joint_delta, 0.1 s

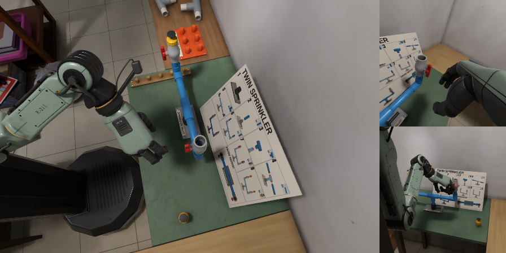R joints -6 1 116 -37 -100 82, 536 -74 256, 26 4 -97, 11 -99 -1, 52, tips 19 20 148, 31 92 150, 8 92 150, -13 48 80. Torso joints 840. Base. Camera 595 -270 821, 8 34 -94, 96 -28 -2

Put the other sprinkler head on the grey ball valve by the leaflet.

R557484478499542519499t500500500i500500500m500500500r500500499 B500500500
